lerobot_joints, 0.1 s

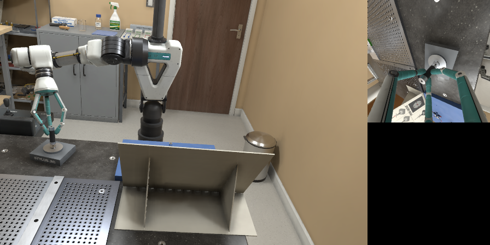R joints 140 116 -117 126 -94 76 55, 434 -407 98, 56 18 -81, -65 70 -29, 16, tips 0 -16 198, 11 6 198, -13 7 198. Torso joints 282. Base. Camera 1461 -139 680, -87 19 -45, 15 98 11
{"j1.pos": 139.6, "j2.pos": 115.9, "j3.pos": -117.4, "j4.pos": 125.7, "j5.pos": -94.4, "j6.pos": 75.7, "j7.pos": 54.9, "grip.pos": 9, "thumb_x.pos": 0.0, "thumb_y.pos": -15.7, "thumb_z.pos": 198.2, "index_x.pos": 10.8, "index_y.pos": 6.1, "index_z.pos": 197.7, "middle_x.pos": -13.2, "middle_y.pos": 7.2, "middle_z.pos": 198.2, "t1.pos": 281.5, "forward.pos": 0.0, "left.pos": 0.0, "turn_left.pos": 0.0}

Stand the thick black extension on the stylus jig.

{"j1.pos": 139.3, "j2.pos": 116.1, "j3.pos": -117.8, "j4.pos": 125.8, "j5.pos": -94.8, "j6.pos": 75.1, "j7.pos": 54.9, "grip.pos": 0, "thumb_x.pos": -1.0, "thumb_y.pos": -6.3, "thumb_z.pos": 195.3, "index_x.pos": 8.9, "index_y.pos": 5.3, "index_z.pos": 196.8, "middle_x.pos": -2.6, "middle_y.pos": -4.6, "middle_z.pos": 192.5, "t1.pos": 281.5, "forward.pos": 0.1, "left.pos": 0.0, "turn_left.pos": 0.0}
